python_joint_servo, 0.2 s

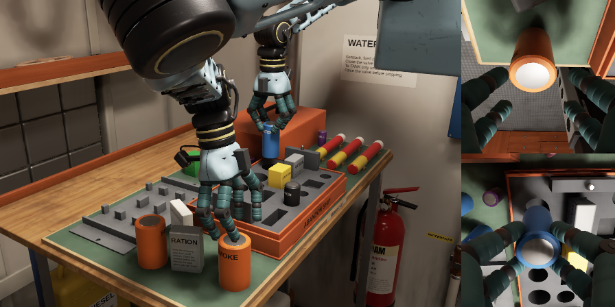R joints 90 38 -114 109 -98 67 72, 411 -126 1071, -1 0 -100, -100 0 1, 21, tips 19 -19 130, 19 18 130, -19 17 130, -19 -18 130. L joints 63 71 -101 127 -108 74 -29, 267 245 1026, -24 -2 -97, 3 -100 1, 54, tips 19 35 131, 19 -35 131, -19 -35 131, -19 35 131. Torso joints 938. Base. Camera -77 761 1382, 53 -77 -36, -83 -56 -1
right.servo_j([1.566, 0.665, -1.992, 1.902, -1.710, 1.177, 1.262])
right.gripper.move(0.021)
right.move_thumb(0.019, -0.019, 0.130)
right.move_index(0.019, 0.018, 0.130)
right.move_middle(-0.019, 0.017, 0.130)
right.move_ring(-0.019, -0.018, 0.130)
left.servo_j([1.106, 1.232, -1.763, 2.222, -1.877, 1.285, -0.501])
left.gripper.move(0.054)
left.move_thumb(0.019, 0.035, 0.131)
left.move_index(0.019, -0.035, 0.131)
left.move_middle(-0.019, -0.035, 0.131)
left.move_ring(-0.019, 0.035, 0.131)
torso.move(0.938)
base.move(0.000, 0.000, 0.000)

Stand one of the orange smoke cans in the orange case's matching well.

right.servo_j([1.565, 0.660, -2.012, 1.896, -1.719, 1.153, 1.264])
right.gripper.move(0.006)
right.move_thumb(0.018, -0.009, 0.127)
right.move_index(0.019, 0.004, 0.124)
right.move_middle(-0.019, 0.001, 0.124)
right.move_ring(-0.019, -0.004, 0.124)
left.servo_j([1.106, 1.248, -1.768, 2.218, -1.882, 1.290, -0.526])
torso.move(0.937)
